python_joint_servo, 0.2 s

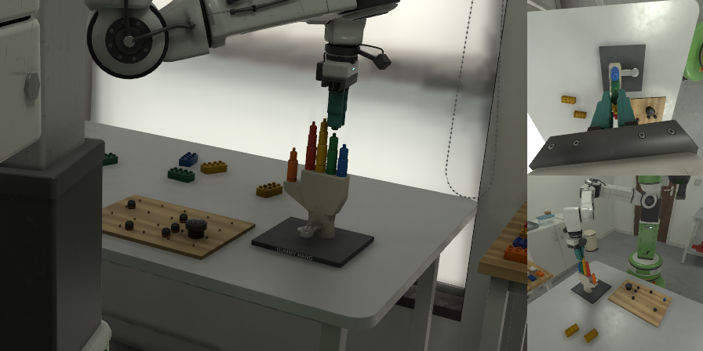R joints 70 104 -102 97 103 -76 -54, 823 -287 263, 0 0 -100, -98 21 0, 14. Torso joints 413. Base. Camera -857 -366 651, 95 12 -29, 15 -99 6
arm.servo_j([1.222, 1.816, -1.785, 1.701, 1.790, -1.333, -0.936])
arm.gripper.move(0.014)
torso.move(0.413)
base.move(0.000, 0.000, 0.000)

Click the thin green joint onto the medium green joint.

arm.servo_j([1.225, 1.802, -1.790, 1.702, 1.781, -1.322, -0.920])
arm.gripper.move(0.000)
